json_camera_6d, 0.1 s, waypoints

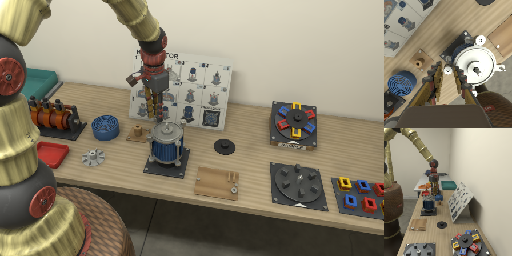R -125 -48 1003, -4 75 66, 62 54 -57, 25. Base. Camera 1614, 4 -75 -66
{"arm": {"position": [-0.125, -0.048, 1.003], "rotation": [0.781, -0.391, 0.486, 0.623, 0.538, -0.568], "gripper": 0.025}, "base": [0.000, 0.000, 0.000]}

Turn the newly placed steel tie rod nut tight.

{"arm": {"position": [-0.125, -0.049, 1.003], "rotation": [0.170, -0.650, 0.741, 0.985, 0.142, -0.101], "gripper": 0.025}, "base": [0.000, -0.001, 0.000]}
